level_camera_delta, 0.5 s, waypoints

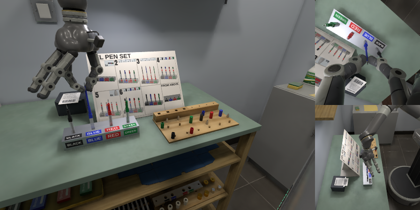R -227 182 475, -4 100 -5, -60 -6 -80, 0, tips 0 -13 177, 30 125 157, 0 10 177, -30 125 157. Camera 389, 1 46 89, 100 -3 0

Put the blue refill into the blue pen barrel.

R500554500500500500500t500511495i500500500m500483492r500501500
